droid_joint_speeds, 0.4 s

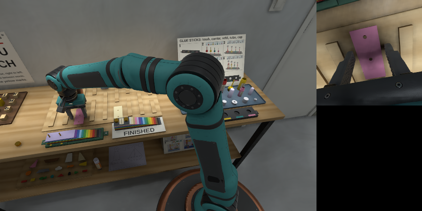R joints -49 16 96 0 68 53, 548 556 808, 0 0 -100, 8 100 0, 54. Camera -89 344 1448, 67 -21 -71, -27 -96 2

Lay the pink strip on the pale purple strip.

[0.00, 0.00, 0.00, 0.00, 0.00, 0.00, 0.65]
